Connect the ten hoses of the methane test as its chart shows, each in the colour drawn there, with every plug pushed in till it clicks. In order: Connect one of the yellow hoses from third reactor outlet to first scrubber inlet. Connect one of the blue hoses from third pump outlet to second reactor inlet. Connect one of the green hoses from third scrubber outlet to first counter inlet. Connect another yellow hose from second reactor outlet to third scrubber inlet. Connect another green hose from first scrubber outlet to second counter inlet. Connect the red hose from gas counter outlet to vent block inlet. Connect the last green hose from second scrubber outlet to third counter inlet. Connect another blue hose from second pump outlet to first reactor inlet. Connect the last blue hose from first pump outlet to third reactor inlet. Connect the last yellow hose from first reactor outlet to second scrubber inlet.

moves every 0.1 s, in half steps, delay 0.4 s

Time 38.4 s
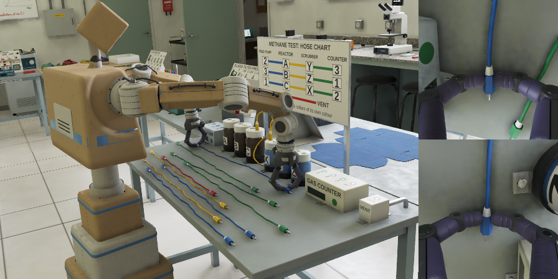C516 R554657615500600500596500529008t500486630i500511631e510564590 L474657765510599508422513438009t500514629i500489630e416568749

R489470511510500499500 L498470494494496491500
R482460519516502500500 L496460493491494488500t500492496i500513493
R471456533523502500500 L491456498487492483500t500491495i500514492
R462456543527500499500e494486446 L488456503482490478500t500490494i500515491
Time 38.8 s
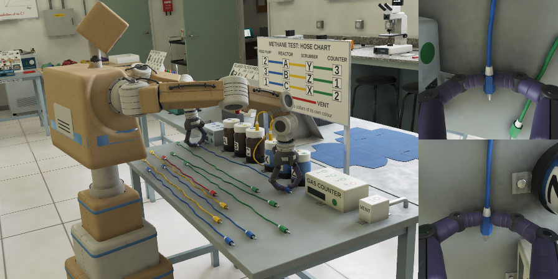C516 R554656615500600501596500529008t500486630i500510631e510564590 L474656765511599508423513438008t500514629i500489630e416567750

R456458551533502499500e488490439 L483458507478490473500e426490563
R449462557537502500500 L480462510478488471500t500489494i500517490e415502560
R448462560537502500500 L480464510475488469500e413514552
R448466560537502500500 L480468511476488471500t500488493i500518488e418516541
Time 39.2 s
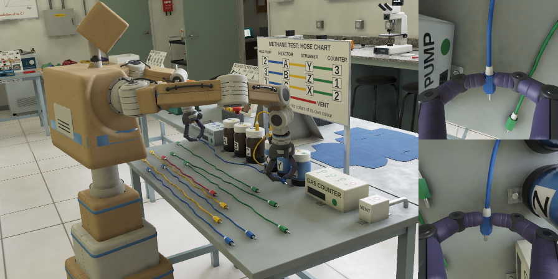C516 R550648621501599514596495528008t500486630i500510631e509560581 L474648764521598501427516433008t500514630i500489631e409564758

R450466559539500500500 L482466511478488471500
R449466557539500500500 L480466510478488471500t500487492i500520487
R450466559537502500500 L480466511477490469500
R450466559537502500500 L480466511477490469500t500487491i500521485
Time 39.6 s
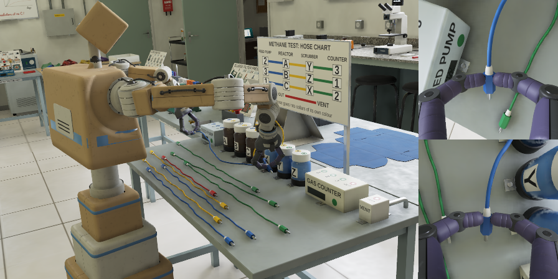C516 R539640634503592539596487524008t500486630i500510631e505560566 L471640765542590488438519424008t500513630i500489631e390564772

R450466561539500500500 L480466511475488469500
R450466561541500497500 L482466509476488471500t500486490i500522484
R450468561539502498500 L482468509478488471500
R452468560537504500500 L486470508480488470500t500485490i500524483
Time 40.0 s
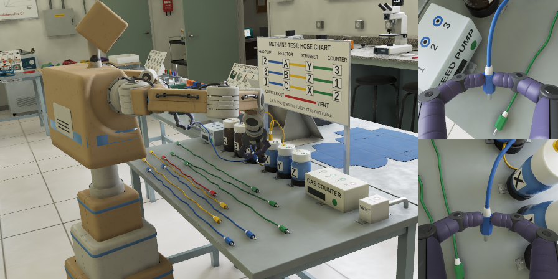C516 R529633648504578563596480519007t500486630i500510631e501563557 L468633768562576479449518416007t500513630i500489631e372568778

R460470560535508501500 L493474506482488472500
R467472563535512501500e510526522 L503480505482486472500t500484489i500525481
R480474565531518500500 L515488502487484475500
R490476569530524502500 L525494502491482475500t500483488i500526480
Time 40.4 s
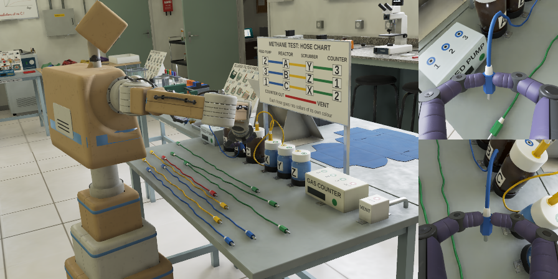C516 R518625662506558581596475511007t500486630i500510631e499568553 L464625770578557475461513409007t500513630i500489631e356572779

R494478570528528503500 L533498499492482479500
R496480569526530503500 L536500496492482479500i500527479
R496480569524530506500 L536500496494482479500
R496480571524532506500 L537500498494480479500e530538490
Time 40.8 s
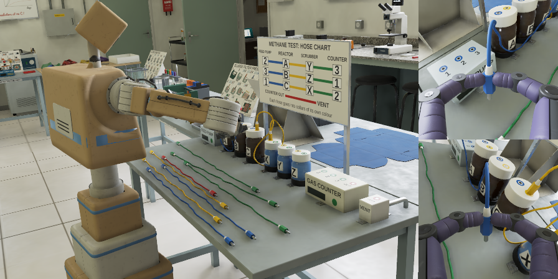C516 R513619677515537592597475495007t500486630i500510631e501573557 L467621771590538479474509404007t500513630i500489631e349577778

R496478571526532503500e494570603 L537500498494480479500
R499480573526532503500 L536502496494480479500
R499482573524532504500 L537500498495482481500
R498482571522530504500 L539500498495482481500
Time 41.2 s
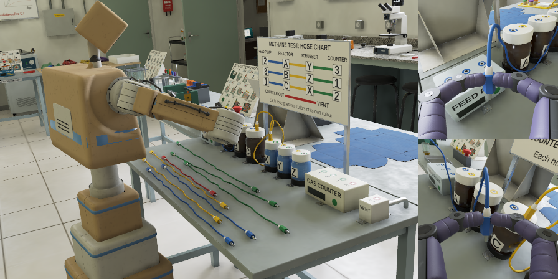C516 R513614692533521592594482470007t500487630i500510631e504585571 L475621772597523490488507401007t500513630i500489631e353585776

R503488565519526503500 L543504497496484485500
R512496559515520502500 L545506498497488488500
R523504554509512502500e474506565 L550510501498492492500
R530512550504506501500e484496550 L556512501
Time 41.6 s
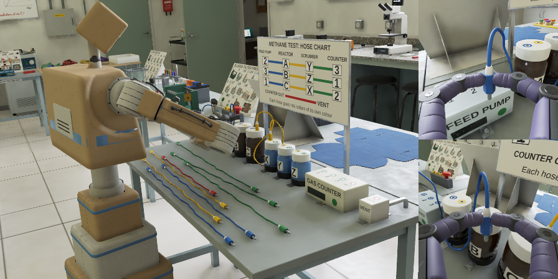C516 R513609708553507585585493448007t500487630i500510631e500599594 L484621772600508503503503400007t500513630i500489631e360594773

R530514542i500473478 L552510501
R528512534 L544510501
R518508522 L531506500
R510504514 L518502499
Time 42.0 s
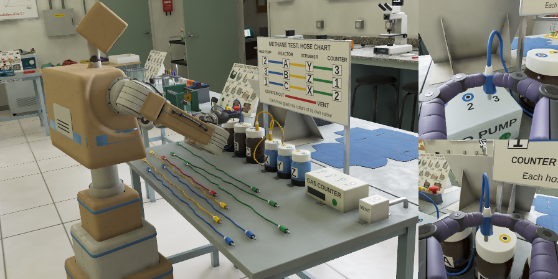C516 R518609721562500578578500438007t500487630i500510631e493605612 L494624773599500510510500401007t500513630i500489631e371602767

L508498498
hold
hold
R499498498
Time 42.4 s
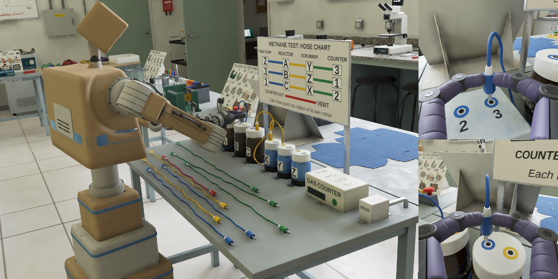C516 R523611728563500578578501437007t500486630i500510631e490605618 L503627774599500510510500401007t500513630i500489631e381605762

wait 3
R501498496 L499496496
R500498494 L503496495
hold
hold
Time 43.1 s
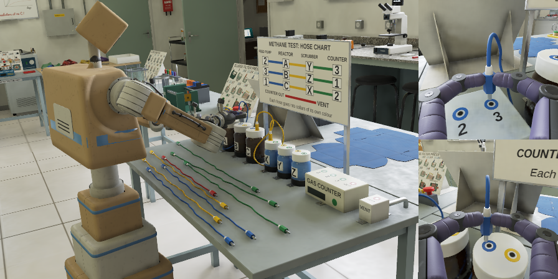C516 R524612729563500578578500437007t500486630i500510631e490605619 L504627774599500511511500401007t500513630i500489631e382605762

R499496498
L498496499
R501498496 L498498499
R503502495 L499506498
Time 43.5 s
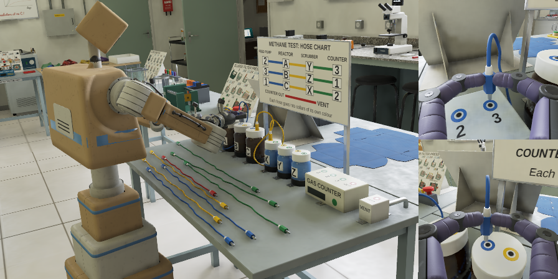C516 R524612728563500578578500437007t500486630i500510631e490605618 L505627774599500511511500401007t500513630i500489631e383605761

R503504497 L501510496
R501504498 L499508498e507514486
R499504496 L499504498
R499506496 L499506496
R499508498 L499506496
R499512498 L498510499
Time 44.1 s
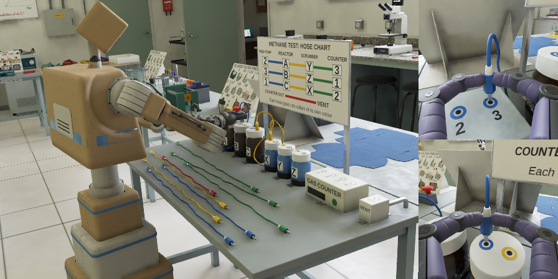C516 R524613728563500578578500437007t500486630i500510631e490605618 L505628774599500510510500401007t500513630i500489631e383606760

R499514496 L498514499
R499520496 L498520499
R499524498e494504508 L498524499
R499522498 L498524499
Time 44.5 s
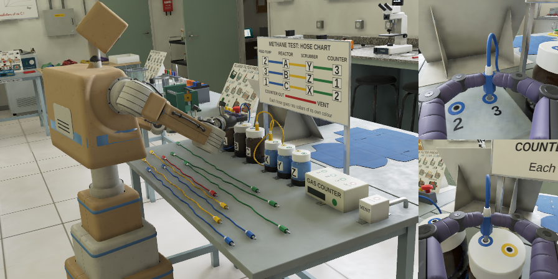C516 R525615728563500578578500437007t500486630i500510631e489606618 L505630774599500510510500401007t500513630i500489631e383608759

R499524498 L498526499
L498522499
R499508498 L499510498
R499500498 L498500499
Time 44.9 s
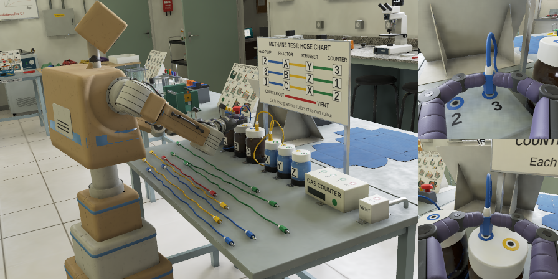C516 R525617728563499578578501437007t500486630i500510631e488607619 L505632774599499510510500401007t500513630i500489631e385609757

R499494498 L497494497
R499492498
hold
hold
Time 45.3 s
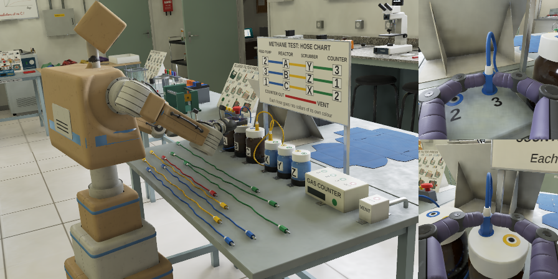C516 R525618728563499578578501437007t500486630i500510631e488607619 L505634774599499511511500401007t500513630i500489631e386610756

hold
L497492497
hold
hold
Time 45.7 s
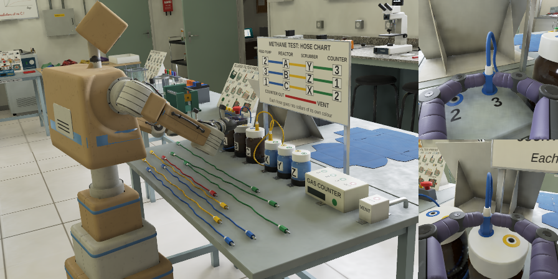C516 R525618728563500578578500437007t500486630i500510631e488607619 L505634774599501511511500401007t500513630i500489631e384609757

Rt500511493i500482489 Lt500489493i500518488
Rt500502499i500496499 Lt500498499i500504499
Rt500498500i500501500 L498492499t500502500i500499500
Rt500496500i500504500 Lt500504500i500496500
Rt500492500i500510500 Lt500508499i500491499
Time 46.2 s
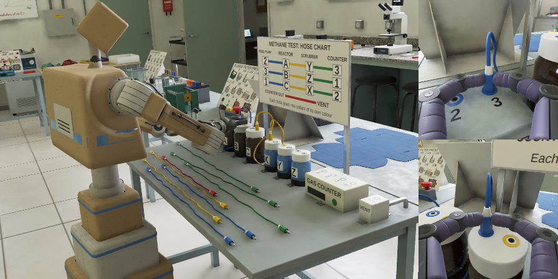C516 R525618728563500578578500437007t500486630i500510631e488607619 L505634774599501511511500401007t500513630i500489631e384609757

Rt500490501i500512500 Lt500510500i500488499
Rt500495500i500508500 Lt500505500i500492500
Rt500499499 Lt500501500i500496500
Rt500502499
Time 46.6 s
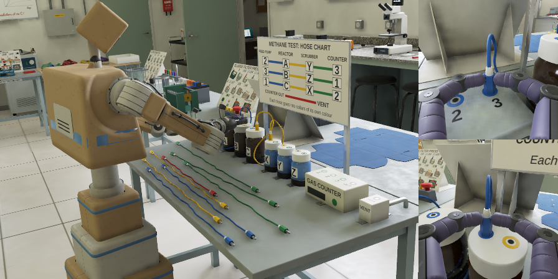C516 R525617728563500578578500437010t500484630i500511631e488607619 L505633774599500511511500401010t500515630i500488632e384609757

L497496497i500501500
Ri500499499
hold
hold
hold
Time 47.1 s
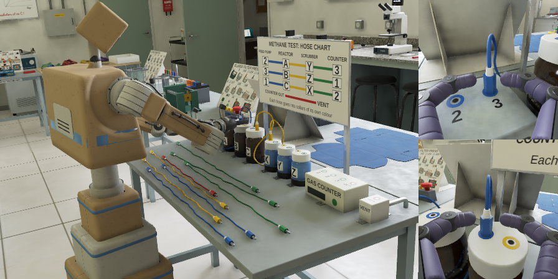C516 R525618728563500578578500437028t500477630i500522631e488607619 L505633774599500511511500401027t500522630i500478631e384609757

R497498497 L497496497
R496498493 L493496498
R493496488 L487496497
R487496481 L478496496
R478494473 L467494494
R471494462498498499500e512500474 L455492494502502501500
